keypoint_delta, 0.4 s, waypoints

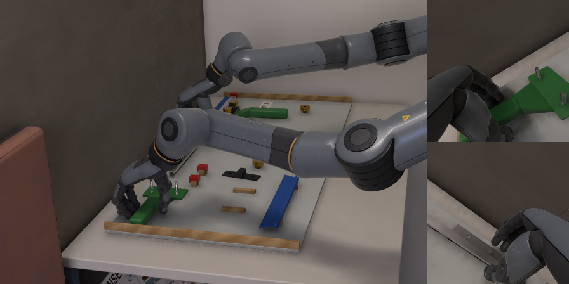R -72 583 1598, -1 100 -1, -96 0 29, 32, tips 17 23 124, 26 71 125, 6 71 125, -13 40 67. L -160 624 1281, 5 99 16, 96 0 -28, 44, tips 17 -17 124, 26 -77 125, 6 -77 125, -15 -77 121. Camera 650, -2 36 93, 100 5 0

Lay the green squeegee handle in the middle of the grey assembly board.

R500500501496500500505500498t500500500i500499500m500500500r500500500 L500500500490500501510500496t500495500i499505500m500505500r500505500
